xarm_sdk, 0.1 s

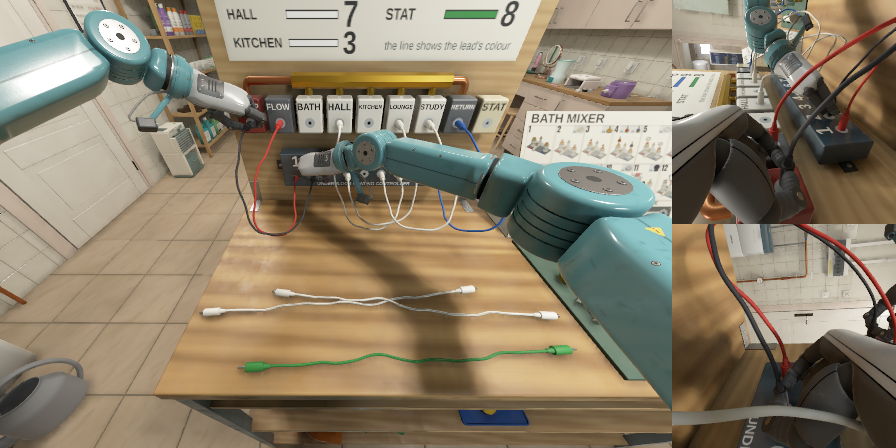R 722 63 112, 68 17 -71, -2 98 21, 3, tips 19 34 107, 18 58 108, 7 45 63. L 722 194 242, 68 -8 -73, 3 100 -8, 2, tips 20 -34 107, 18 -58 108, 7 -45 62. Base. Head 0 41. Camera 197 0 410, 75 0 -66, 0 -100 0
right.set_servo_cartesian([722.4, 62.6, 111.6, 163.8, 42.4, 170.4])
right.set_gripper_position(25)
right.move_thumb(19.3, 33.6, 106.9)
right.move_index(18.4, 57.5, 108.3)
right.move_middle(6.6, 45.4, 62.6)
left.set_servo_cartesian([722.4, 194.3, 241.5, -173.5, 42.9, -177.6])
left.set_gripper_position(22)
left.move_thumb(19.8, -33.8, 106.9)
left.move_index(18.3, -57.8, 107.9)
left.move_middle(6.5, -44.8, 62.3)
base.move(0.0, 0.0, 0.0)
head.move(0.1, 41.3)

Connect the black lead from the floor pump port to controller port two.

right.set_servo_cartesian([728.9, 58.9, 110.6, 163.9, 42.4, 170.1])
right.set_gripper_position(0)
right.move_thumb(20.7, 56.5, 91.8)
right.move_index(23.6, 36.5, 93.4)
right.move_middle(6.6, 45.4, 62.7)
left.set_servo_cartesian([728.5, 198.8, 238.8, -173.5, 42.9, -177.0])
left.set_gripper_position(0)
left.move_thumb(21.6, -55.6, 92.8)
left.move_index(23.3, -37.7, 94.1)
left.move_middle(6.5, -44.8, 62.4)
